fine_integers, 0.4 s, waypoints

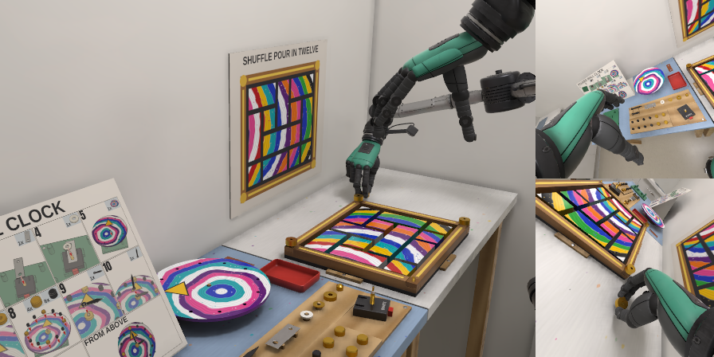R 530 -427 29, 0 0 -100, 30 95 0, 17, tips 15 29 124, 23 61 125, 7 62 125, -10 40 62, -21 40 56. L 377 308 386, 0 0 -100, -100 0 0, 96, tips 15 12 123, 21 -106 124, 4 -106 125, -13 -107 122, -28 -104 102. Base. Camera 364 1119 574, 26 -91 -32, -96 -28 1
52971,-42664,2931,4721,31019,-59,1695,1506,2930,12413,2331,6052,12493,674,6199,12522,-976,4022,6213,-2092,3958,5619,37709,30830,38626,-22209,22214,34,9600,1503,1201,12308,2109,-10568,12423,402,-10622,12529,-1254,-10689,12155,-2815,-10439,10221,0,0,0

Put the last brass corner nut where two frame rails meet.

50512,-34649,6912,6072,30821,-29,236,1604,4427,12012,2243,5344,12292,585,5293,12217,-975,4030,5810,-2081,4016,5277,37642,30861,38647,-22209,22215,2,9600,1500,1198,12309,2112,-10566,12424,402,-10620,12530,-1257,-10690,12154,-2816,-10436,10223,-8,39,9
